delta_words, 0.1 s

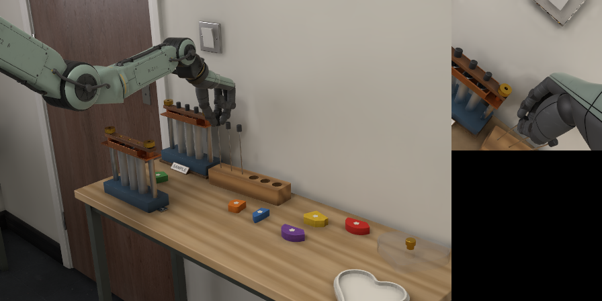R -55 556 1685, 6 100 7, 66 -9 74, 2, tips 20 45 148, 31 66 149, 8 67 149, -14 49 72. Base. Camera 749, -2 36 93, 100 5 0

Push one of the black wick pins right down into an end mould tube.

R left 1 up 18 near 1 close 2t501515495i498493497m500492497r500501497 B500500500
